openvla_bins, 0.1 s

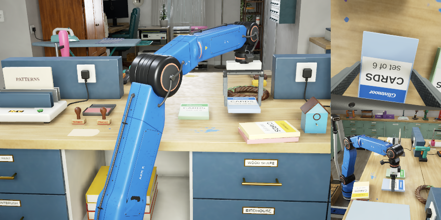R 305 -28 1508, 3 95 31, -99 0 11, 119. Camera 1364, -3 -95 -30

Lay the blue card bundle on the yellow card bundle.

128 125 126 128 128 128 209
